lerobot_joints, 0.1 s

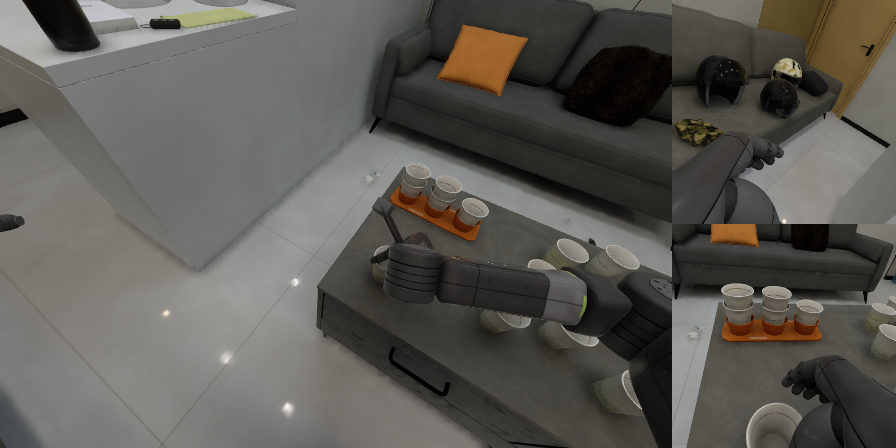R joints 93 47 -83 121 26 -103 147, 604 -222 568, 43 17 -88, 37 -93 0, 86, tips 15 -4 125, 21 97 126, 4 97 126, -12 98 121, -28 96 107. L joints 7 145 35 144 -101 99 28, 500 322 824, 80 22 -56, 27 -96 0, 96, tips 15 12 123, 21 -106 124, 4 -106 125, -13 -107 122, -28 -104 102. Torso joints 20. Base. Camera 328 -15 1029, 61 -15 -78, -14 -99 8
{"right_j1.pos": 93.4, "right_j2.pos": 46.5, "right_j3.pos": -82.9, "right_j4.pos": 120.8, "right_j5.pos": 26.3, "right_j6.pos": -103.2, "right_j7.pos": 146.5, "right_grip.pos": 89, "right_thumb_x.pos": 14.7, "right_thumb_y.pos": -3.8, "right_thumb_z.pos": 124.6, "right_index_x.pos": 21.3, "right_index_y.pos": 97.1, "right_index_z.pos": 125.5, "right_middle_x.pos": 3.6, "right_middle_y.pos": 96.7, "right_middle_z.pos": 125.7, "right_ring_x.pos": -12.4, "right_ring_y.pos": 97.9, "right_ring_z.pos": 121.4, "right_little_x.pos": -27.6, "right_little_y.pos": 96.1, "right_little_z.pos": 106.5, "left_j1.pos": 7.5, "left_j2.pos": 145.4, "left_j3.pos": 35.0, "left_j4.pos": 143.7, "left_j5.pos": -100.7, "left_j6.pos": 98.5, "left_j7.pos": 28.1, "left_grip.pos": 100, "left_thumb_x.pos": 15.0, "left_thumb_y.pos": 12.0, "left_thumb_z.pos": 123.1, "left_index_x.pos": 21.1, "left_index_y.pos": -105.7, "left_index_z.pos": 124.2, "left_middle_x.pos": 4.0, "left_middle_y.pos": -106.2, "left_middle_z.pos": 125.3, "left_ring_x.pos": -12.6, "left_ring_y.pos": -106.9, "left_ring_z.pos": 121.5, "left_little_x.pos": -28.1, "left_little_y.pos": -104.4, "left_little_z.pos": 102.2, "t1.pos": 19.9, "forward.pos": 0.0, "left.pos": 0.0, "turn_left.pos": 0.0}

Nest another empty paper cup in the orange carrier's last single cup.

{"right_j1.pos": 92.1, "right_j2.pos": 46.4, "right_j3.pos": -83.6, "right_j4.pos": 120.0, "right_j5.pos": 24.4, "right_j6.pos": -102.1, "right_j7.pos": 147.1, "right_grip.pos": 89, "right_thumb_x.pos": 14.8, "right_thumb_y.pos": -3.7, "right_thumb_z.pos": 124.7, "right_index_x.pos": 21.2, "right_index_y.pos": 96.7, "right_index_z.pos": 125.5, "right_middle_x.pos": 3.6, "right_middle_y.pos": 96.9, "right_middle_z.pos": 125.7, "right_ring_x.pos": -12.3, "right_ring_y.pos": 97.4, "right_ring_z.pos": 121.3, "right_little_x.pos": -28.2, "right_little_y.pos": 98.5, "right_little_z.pos": 105.3, "left_j1.pos": 7.4, "left_j2.pos": 145.4, "left_j3.pos": 35.0, "left_j4.pos": 143.7, "left_j5.pos": -100.7, "left_j6.pos": 98.5, "left_j7.pos": 28.1, "left_grip.pos": 100, "left_thumb_x.pos": 15.0, "left_thumb_y.pos": 12.0, "left_thumb_z.pos": 123.1, "left_index_x.pos": 21.1, "left_index_y.pos": -105.6, "left_index_z.pos": 124.2, "left_middle_x.pos": 4.0, "left_middle_y.pos": -106.2, "left_middle_z.pos": 125.3, "left_ring_x.pos": -12.6, "left_ring_y.pos": -106.9, "left_ring_z.pos": 121.5, "left_little_x.pos": -28.1, "left_little_y.pos": -104.4, "left_little_z.pos": 102.2, "t1.pos": 19.9, "forward.pos": -0.1, "left.pos": 0.0, "turn_left.pos": 0.0}
